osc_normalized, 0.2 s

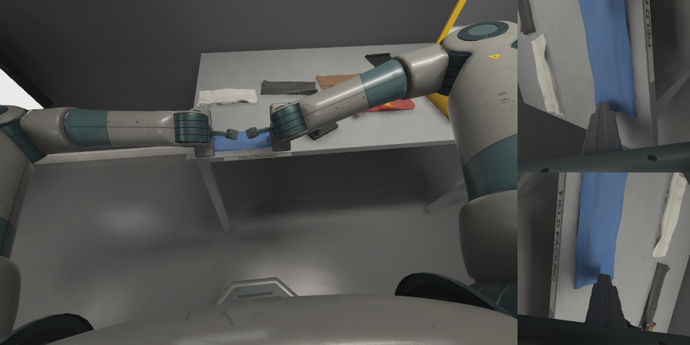R 645 -109 890, 67 0 -74, 74 0 67, 0. L 646 106 890, 67 0 -74, -74 0 -67, 0. Base. Head -6 54. Camera 128 -7 1385, 58 -6 -82, -10 -100 0

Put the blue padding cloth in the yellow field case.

[-0.003, -0.005, -0.077, 0.000, 0.000, 0.000, 1.00, 0.000, -0.001, -0.072, 0.000, 0.000, 0.000, 1.00, 0.000, 0.000, 0.000, 0.000, 0.000]
